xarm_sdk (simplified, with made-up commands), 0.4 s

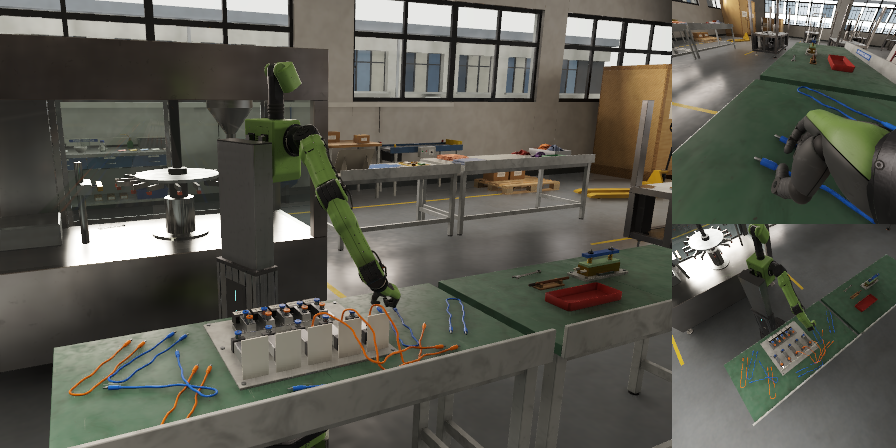R 80 -542 882, 15 44 -89, 92 -40 -4, 9, tips 18 30 106, 18 64 108, 6 43 74, -10 40 66. Base. Camera -1326 -1681 1629, 69 68 -24, 70 -71 1
arm.set_servo_cartesian([80.0, -542.2, 882.4, -177.1, -27.3, 65.2])
arm.set_gripper_position(79)
arm.move_thumb(17.6, 29.9, 106.5)
arm.move_index(17.9, 64.4, 107.9)
arm.move_middle(6.4, 43.3, 74.3)
arm.move_ring(-9.9, 40.3, 66.3)
base.move(0.0, 0.0, 0.0)

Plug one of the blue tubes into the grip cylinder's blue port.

arm.set_servo_cartesian([90.0, -526.2, 856.9, -179.4, -25.6, 64.2])
arm.set_gripper_position(81)
arm.move_thumb(17.6, 29.9, 106.7)
arm.move_index(17.8, 63.6, 107.2)
arm.move_middle(6.4, 43.2, 74.5)
arm.move_ring(-9.9, 40.4, 66.6)
base.move(-0.1, 0.0, 0.0)
